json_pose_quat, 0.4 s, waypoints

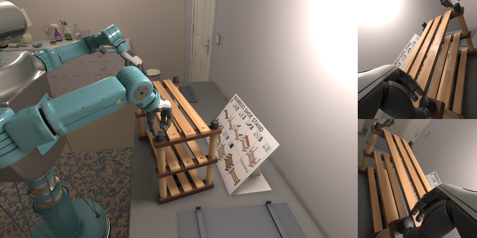R 603 -197 373, 0 0 -100, 61 79 0, 25, tips 16 22 125, 21 65 125, 4 61 126. L 490 219 371, 0 0 -100, -93 38 0, 26, tips 13 -25 125, 21 -67 126, 3 -65 125. Base. Camera 618 -739 767, 7 83 -55, 100 -8 0
{"right": {"position": [0.603, -0.197, 0.373], "rotation": [0.002, -0.322, -0.947, 0.001], "gripper": 0.025, "thumb": [0.016, 0.022, 0.125], "index": [0.021, 0.065, 0.125], "middle": [0.004, 0.061, 0.126]}, "left": {"position": [0.490, 0.219, 0.371], "rotation": [0.001, -0.558, 0.830, -0.002], "gripper": 0.026, "thumb": [0.013, -0.025, 0.125], "index": [0.021, -0.067, 0.126], "middle": [0.003, -0.065, 0.125]}, "base": [0.000, 0.000, 0.000]}

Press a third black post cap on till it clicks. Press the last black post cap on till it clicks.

{"right": {"position": [0.600, -0.201, 0.392], "rotation": [0.001, -0.323, -0.946, 0.001], "gripper": 0.027, "thumb": [0.016, 0.025, 0.125], "index": [0.021, 0.068, 0.125], "middle": [0.004, 0.068, 0.126]}, "left": {"position": [0.491, 0.221, 0.392], "gripper": 0.029, "thumb": [0.014, -0.025, 0.124], "index": [0.021, -0.069, 0.125], "middle": [0.004, -0.068, 0.125]}}
